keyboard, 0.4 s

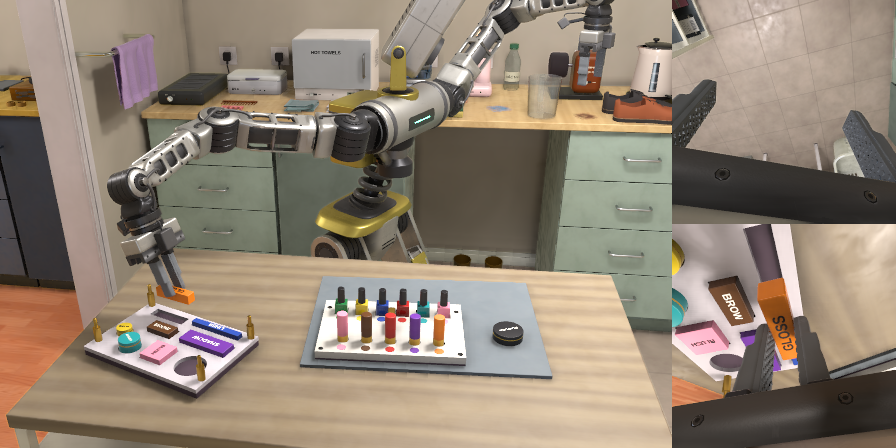R -326 648 1144, 31 93 -17, 47 0 88, 19. L 658 411 1799, 0 100 0, 61 0 79, 110. Base. Camera 738, -1 42 91, 100 2 0

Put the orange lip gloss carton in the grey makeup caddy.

R> a18 f34 w5 e1 x2
